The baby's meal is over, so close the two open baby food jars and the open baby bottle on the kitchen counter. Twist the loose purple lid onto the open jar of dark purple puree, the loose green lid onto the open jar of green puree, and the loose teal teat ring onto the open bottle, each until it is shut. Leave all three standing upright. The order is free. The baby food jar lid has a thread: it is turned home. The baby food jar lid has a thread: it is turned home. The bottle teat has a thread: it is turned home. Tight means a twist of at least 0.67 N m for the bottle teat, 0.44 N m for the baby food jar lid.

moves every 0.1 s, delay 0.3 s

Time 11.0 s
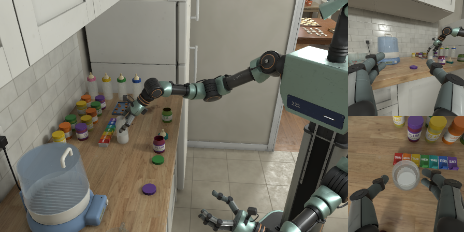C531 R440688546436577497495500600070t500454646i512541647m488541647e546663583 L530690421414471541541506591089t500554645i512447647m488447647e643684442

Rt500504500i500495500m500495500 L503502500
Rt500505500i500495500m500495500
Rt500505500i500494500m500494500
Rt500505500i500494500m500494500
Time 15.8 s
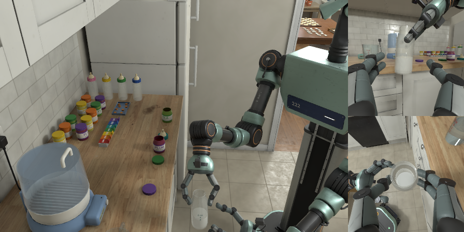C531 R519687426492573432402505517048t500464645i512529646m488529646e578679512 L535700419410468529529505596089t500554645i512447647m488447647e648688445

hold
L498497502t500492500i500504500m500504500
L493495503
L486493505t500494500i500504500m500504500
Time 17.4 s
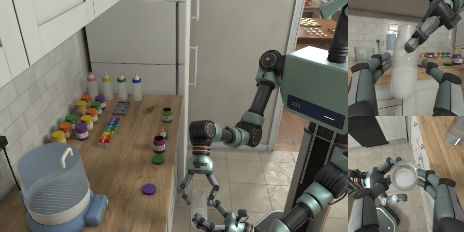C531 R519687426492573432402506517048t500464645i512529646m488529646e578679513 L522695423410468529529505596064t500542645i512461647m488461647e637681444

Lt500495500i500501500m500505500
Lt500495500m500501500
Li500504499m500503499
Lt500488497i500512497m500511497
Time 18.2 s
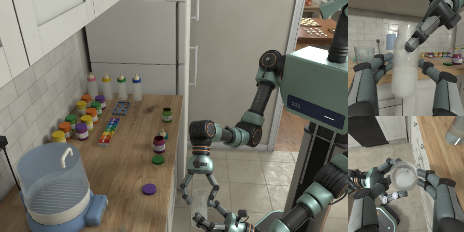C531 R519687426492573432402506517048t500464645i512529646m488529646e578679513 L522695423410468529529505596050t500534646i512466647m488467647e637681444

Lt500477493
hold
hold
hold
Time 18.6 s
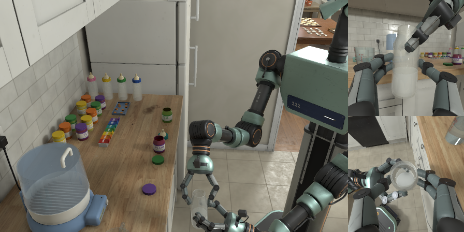C531 R519687426492573432402506517048t500464645i512529646m488529646e578679513 L522695423410468529529505596048t500532645i512467646m488468646e637681444

Rt500513498i500490498m500490498
Rt500501500i500499500m500499500
Rt500499500i500501500m500501500
Rt500498500i500503500m500503500
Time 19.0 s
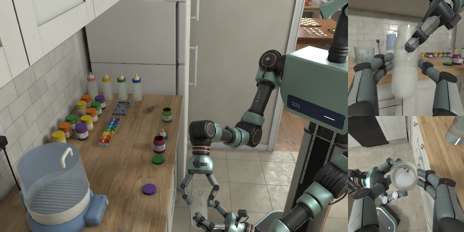C531 R519687426492573432402506517048t500464645i512529646m488529646e578679513 L522695423410468529529505596048t500532645i512467646m488468646e637681444

Rt500497500i500504500m500504500
Rt500493500i500511500m500511500
Rt500485500i500518500m500518500
Rt500486500i500518500m500518500
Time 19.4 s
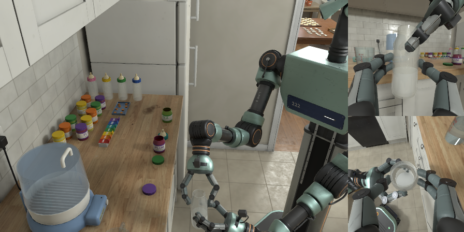C531 R519687426492573432402506517052t500462645i512531647m488531647e578679513 L522696423410468529529505596048t500532645i512467646m488468646e637681444

Rt500492500
hold
hold
hold
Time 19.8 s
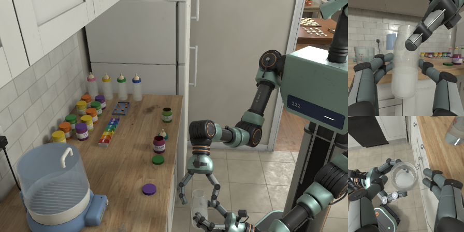C531 R519687426492573432402506517085t500447645i512549647m488549647e578679513 L522696423410468529529505596048t500532645i512467646m488468646e637681444

R501498502
R501497503
R502491508
R503482517
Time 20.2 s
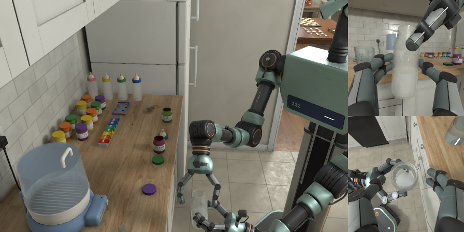C531 R519687426492573432402506517089t500447645i512553647m488552647e578679513 L522696423410468529529505596048t500532645i512467646m488468646e637681444

R502478527501498503500
R499479535503494507500
R495487543507487514500
R489496551512480521500
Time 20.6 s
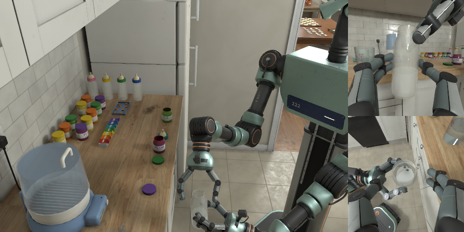C531 R520682431492573432402505517089t500447645i512553647m488552647e576681515 L522696423410468529529505596048t500532645i512467646m488468646e637681444

R485504557516474525500
R483506564519469528500
R482506568521466527500
R482506568521464525500
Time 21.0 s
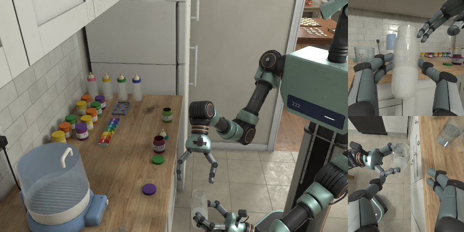C531 R517678447489577437401486500089t500447645i512553647m488552647e572682523 L522696423410468529529505596048t500532645i512467646m488468646e637681444

R481506569522461522500
R482507568523461518500
R481507568522461515500
R482507567521461512500
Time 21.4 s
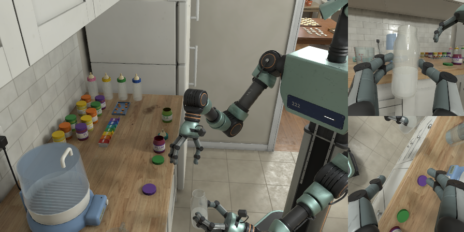C531 R509681474483587454425458448089t500447645i512553647m488552647e562683542 L522696423410468529529505596048t500532645i512467646m488468646e637681444

R481506568521461508500
R481506567519462504500
R481507569518463501500
R481507570515465498500
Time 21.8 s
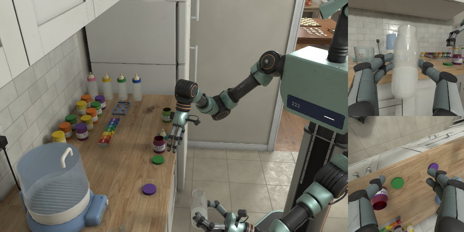C531 R501685504483595473477470407089t500447645i512553647m488552647e553676568 L522696423410468529529505596048t500532645i512467646m488468646e637681444

R482506566513470496500
R484505558510476495500
R489504545507482495500
R493502530504488496500
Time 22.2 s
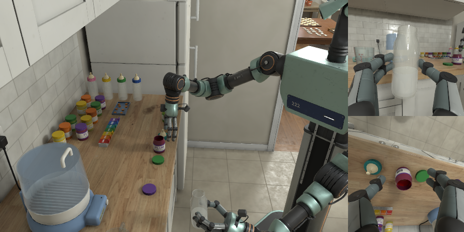C531 R492688532490599490529494405089t500447645i512553647m488552647e549661591 L522696423410468529529505596048t500532645i512467646m488468646e637681444

R497500516502494498500
hold
hold
R502499500500500500500
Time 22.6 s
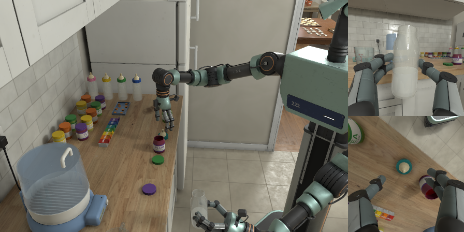C531 R486691552499600499554500416089t500447645i512553647m488552647e549652599 L522695424410468529529505596048t500532645i512467646m488468646e637681443

hold
hold
R502504500t500508500i500492500m500492500
R502510500i500489500m500489500
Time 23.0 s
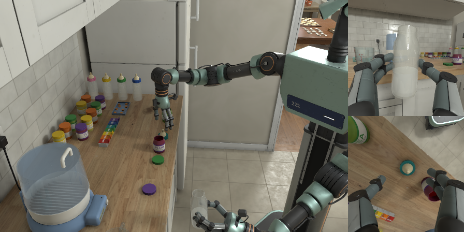C531 R486691554500600500556500417089t500447645i512553647m488552647e549651599 L522695423410468529529505596048t500532645i512467646m488468646e637681443

R502519499t500506500i500490500m500490500
R502525499t500501500i500496500m500495500
R502529499i500497500
R502528499t500501500m500499500
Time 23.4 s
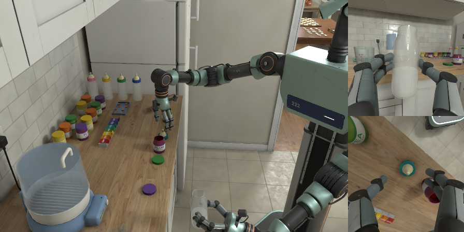C531 R486693554500600500556500417077t500452646i512547647m488546647e549652599 L522696423410468529529505596048t500532645i512467646m488468646e637681444

R502522499t500503500
R502514500t500504500
R502506500i500498500m500497500
Rt500506500i500495500m500494500
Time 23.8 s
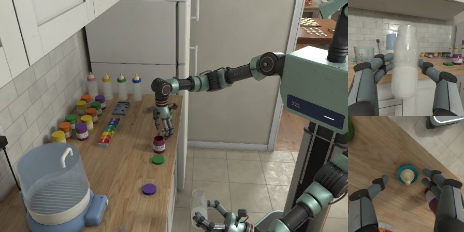C531 R486705553500600500556500417071t500453646i512541647m488542647e551658597 L522696423410468529529505596048t500532645i512467646m488468646e637681444

Rt500502500i500501500m500501500
Rm500501500
Rt500504500i500496500m500496500
R501501501t500505500i500495500m500495500
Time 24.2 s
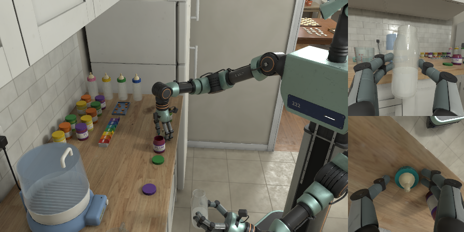C531 R486708553500600499556499417066t500457646i512540646m488540647e552660597 L522695423410468529529505596048t500532645i512467646m488468646e637681443

R501500501
Rt500505500i500495500m500495500
Rt500505500i500495500m500495500
Rt500505500i500495500m500495500 Li500520496
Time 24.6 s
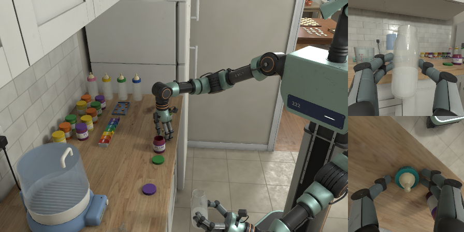C531 R486708553500600500556500417063t500459645i512539646m488539646e552660597 L522695423410468529529505596048t500532645i512467646m488468646e637681443

Rt500505500i500495500m500495500
Rt500505500i500495500m500495500
Rt500505500i500495500m500495500
Rt500505500i500495500m500495500
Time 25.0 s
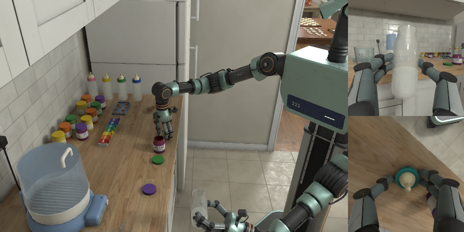C531 R486708553500600500556500417054t500463646i512534646m488534646e552660597 L522695424410468529529505596048t500532645i512467646m488468646e637681443

Rt500505500i500495500m500495500
Rt500505500i500495500m500495500
Rt500501500i500495500m500499500
Rt500509498i500495499m500494499
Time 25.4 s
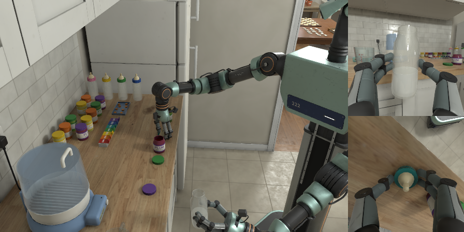C531 R486708553500600500556500417046t500467646i512529646m488530647e552660597 L522695424410468529529505596048t500532645i512467646m488468646e637681443

Rt500519495i500488497m500488497
Rt500526492i500482495m500482495
Rt500524492
R501499501t500524492i500481494m500480494
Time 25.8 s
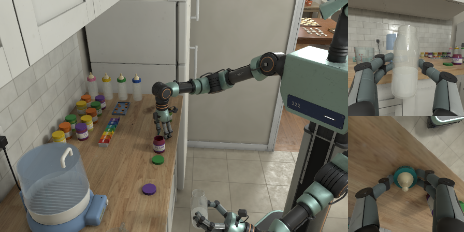C531 R486708553500600500556500417043t500468646i512528646m488528647e552660597 L522695423410468529529505596048t500532645i512467646m488468646e637681443

R502492501
R502483500
R502468498500498502500
R502459495500495504500
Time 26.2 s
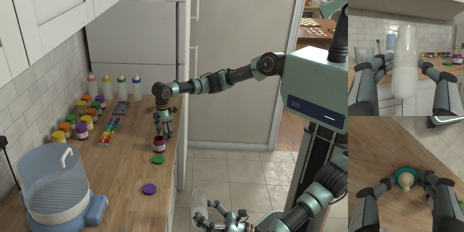C531 R486708553500600500556500417040t500470645i512527646m488528646e552660597 L522695423410468529529505596048t500532645i512467646m488468646e637681443

R503460488500488509500
R504467478499482514500
R505474468499476517500
R506476460499473519500
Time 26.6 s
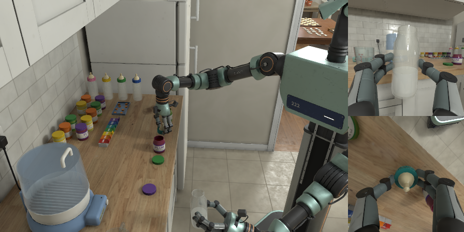C531 R486697552498600500558501419040t500470645i512527646m488528646e550654599 L522695424410468529529505596048t500532645i512467646m488468646e637681444

R508479458498476517500
R509482458498480514500
R509484457497483511500
R509486458497486508500
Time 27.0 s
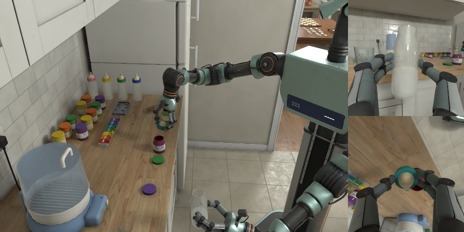C531 R487684537473596493581519445040t500470645i512527646m488528646e550653600 L522695423410468529529505596048t500532645i512467646m488468646e637681443

R510487458496487505500
R511489460496489503500
R511490460497490502500
R511490459497490501500 L502498501
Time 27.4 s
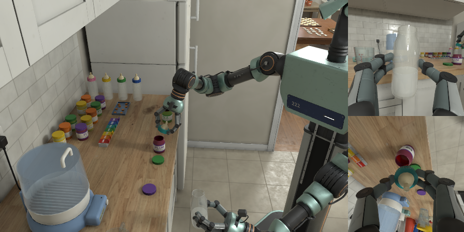C531 R490679522463591483588529462040t500470645i512527646m488528646e550663590 L522695424410468529529505596048t500532645i512467646m488468646e637681444

R511490460497490500500
R511491460497490500500
R511491460498489500500
R511491459498489500500
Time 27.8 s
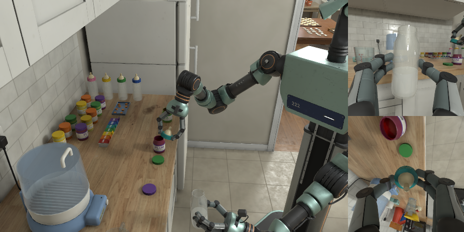C531 R493675504464589472592530475040t500470645i512527646m488528646e551674569 L522695424410468529529505596048t500532645i512467646m488468646e637681444

R512491458498488500500
R512492459499488500500
R511491460499488501500
R511491460499488501500
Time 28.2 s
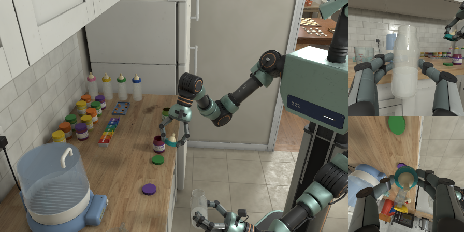C531 R497671487469588464595529488040t500470645i512527646m488528646e553677548 L522696424410468529529505596048t500532645i512467646m488468646e637681444

R511492460499487500500
R512493461500486500500
R512493461501485500500
R512494461502485499500
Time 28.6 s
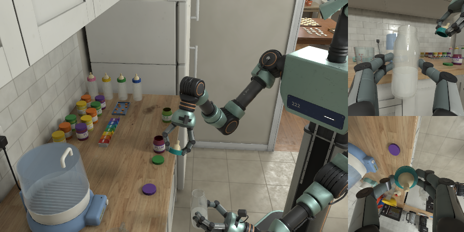C531 R502668469476587458596529505040t500470645i512527646m488528646e557675530 L522696423410468529529505596048t500532645i512467646m488468646e637681444

R513496460504484498500
R513498461505484496500
R513501462507483494500
R514503463510482493500
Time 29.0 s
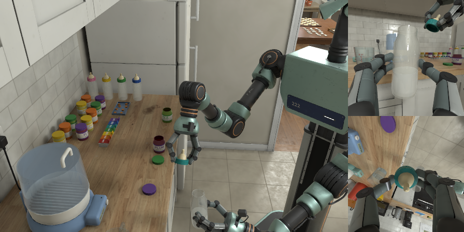C531 R507666452486588455593528526040t500470645i512527646m488528646e559669515 L522696424410468529529505596048t500532645i512467646m488468646e637681444

R513504470510484493500
R512504475510487493500
R510505481509490493500
R508504487507493494500
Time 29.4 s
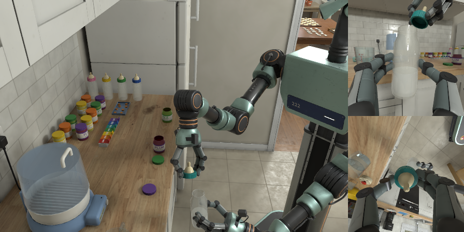C531 R512667436504593464585516550040t500470645i512527646m488528646e559655503 L522696423410468529529505596048t500532645i512467646m488468646e637681444

R506503493505496495500
R504501498502498498500
R502500501
hold
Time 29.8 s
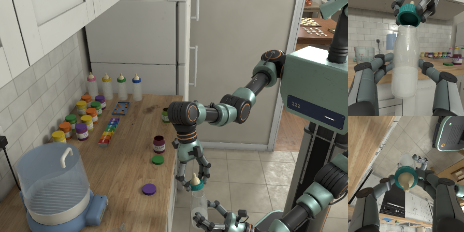C531 R516669427518596478576500565040t500470645i512527646m488528646e557638496 L522696423410468529529505596048t500532645i512467646m488468646e637681444

hold
R502502503500500499500
R502506504500500497500
R502507503
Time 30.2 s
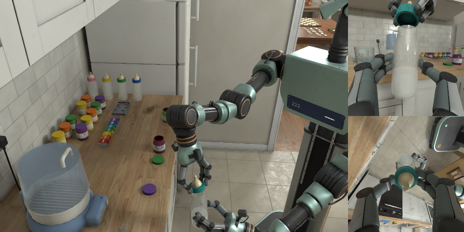C531 R517670427521596481575497566040t500470645i512527646m488528646e557634495 L522696423410468529529505596048t500532645i512467646m488468646e637681444

R502506502
R502505501
R503504501
R504502500
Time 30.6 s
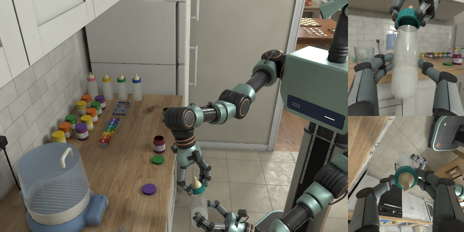C531 R517672427523595481575495566040t500470645i512527646m488528646e556634496 L522696423410468529529505596048t500532645i512467646m488468646e637681444

R505500499
R505498499
R504498500
R504499500502500503500
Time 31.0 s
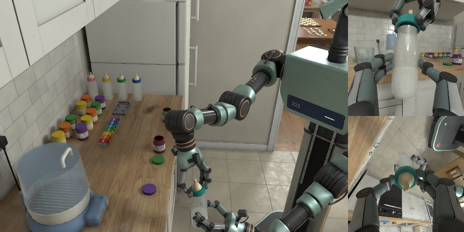C531 R518675427523595481575495566040t500470645i512527646m488528646e557636496 L522696423410468529529505596048t500532645i512467646m488468646e637681444

R504500500504500506500
R505500500505500507500
R504500500505500508500
R503500500505500508500
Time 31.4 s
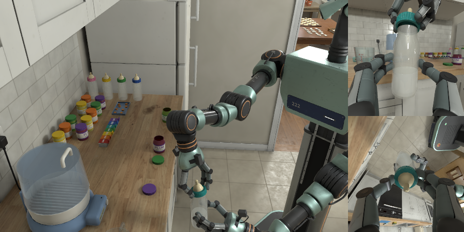C531 R518674426522596482575496566040t500470645i512527646m488528646e558636495 L522696423410468529529505596048t500532645i512467646m488468646e637681444

R502500501504500506500
R501500502503500504500
R500500502
hold
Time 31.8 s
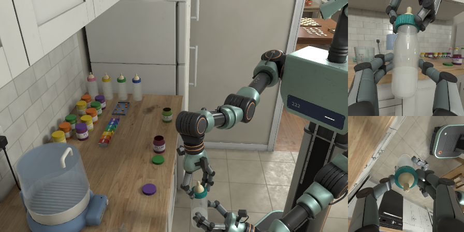C531 R519675426511599489575499566040t500470645i512527646m488528646e561637493 L522696423410468529529505596048t500532645i512467646m488468646e637681444

R501499502
hold
hold
hold
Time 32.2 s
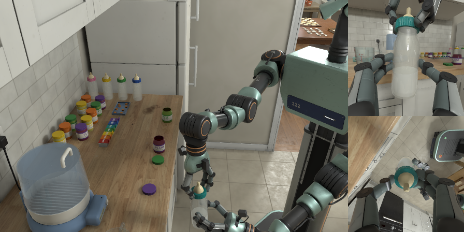C531 R519675426508599492575500566040t500470645i512527646m488528646e562637492 L522696423410468529529505596048t500532645i512467646m488468646e637681444

hold
R502499502
hold
hold
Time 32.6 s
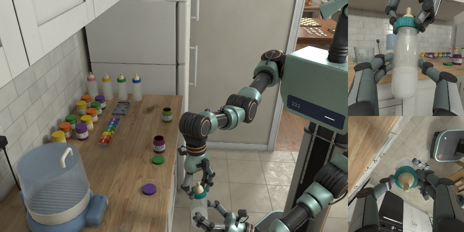C531 R519675426508599492575500566040t500470645i512527646m488528646e562637492 L522696423410468529529505596048t500532645i512467646m488468646e637681444

R502499502
hold
hold
R502501501
